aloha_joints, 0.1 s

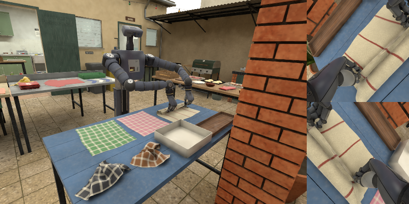R joints 60 0 -74 69 47 -85 49, 516 86 45, -40 -12 -91, 88 24 -42, 0, tips 13 44 125, 22 51 126, 4 50 127, -13 47 122, -28 49 110. L joints 65 58 -83 93 71 -65 26, 510 319 44, -41 8 -91, -89 17 42, 0, tips 16 -52 121, 24 -61 127, 5 -38 120, -12 -46 122, -28 -49 109. Torso joints 723. Base. Camera 1330 -852 529, -70 64 -32, 67 74 4
[1.133, 1.013, -1.454, 1.616, 1.232, -1.133, 0.459, 0.00, 0.016, -0.052, 0.121, 0.024, -0.061, 0.127, 0.005, -0.038, 0.120, -0.012, -0.046, 0.122, -0.028, -0.049, 0.109, 1.047, -0.004, -1.299, 1.213, 0.821, -1.477, 0.859, 0.00, 0.013, 0.044, 0.125, 0.022, 0.051, 0.126, 0.004, 0.050, 0.127, -0.013, 0.047, 0.122, -0.028, 0.049, 0.110, 0.723, 0.000, 0.000, 0.000]

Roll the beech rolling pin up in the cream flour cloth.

[1.131, 1.012, -1.455, 1.611, 1.229, -1.130, 0.458, 0.00, 0.021, -0.082, 0.102, 0.019, -0.033, 0.115, 0.005, -0.037, 0.120, -0.012, -0.046, 0.122, -0.028, -0.049, 0.109, 1.045, -0.004, -1.301, 1.210, 0.819, -1.476, 0.858, 0.00, 0.021, 0.086, 0.100, 0.018, 0.026, 0.113, 0.005, 0.035, 0.118, -0.013, 0.047, 0.122, -0.028, 0.049, 0.110, 0.723, 0.000, 0.000, 0.000]
